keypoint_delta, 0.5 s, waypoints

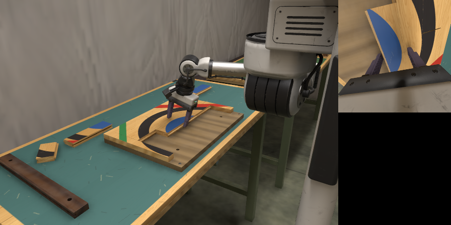R 20 441 979, -20 97 14, -79 -25 57, 68. Base. Camera 488, -1 39 92, 100 3 0

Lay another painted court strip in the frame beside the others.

R444468490542492478522522472 B500500500
